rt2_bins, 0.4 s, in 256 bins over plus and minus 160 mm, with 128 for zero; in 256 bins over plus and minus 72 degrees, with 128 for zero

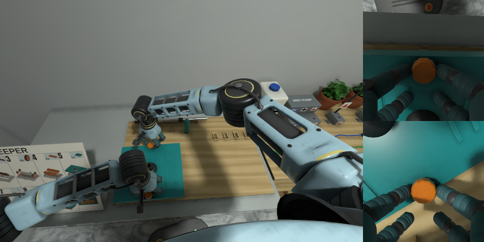R 494 14 87, 0 0 -100, 68 73 0, 26, tips 19 -21 131, 19 22 131, -19 20 131, -19 -20 131. L 299 60 87, 0 0 -100, 17 99 0, 25, tips 19 21 132, 19 -21 131, -19 -20 131, -19 20 131. Base. Camera 127 -19 685, 59 -16 -79, -26 -97 0

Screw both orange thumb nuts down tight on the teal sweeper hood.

0 120 124 128 128 128 67 238 128 140 123 128 110 120 128 110 119 128 147 119 123 120 128 128 128 67 240 128 114 120 128 150 116 128 150 117 128 106 117 128 128 128
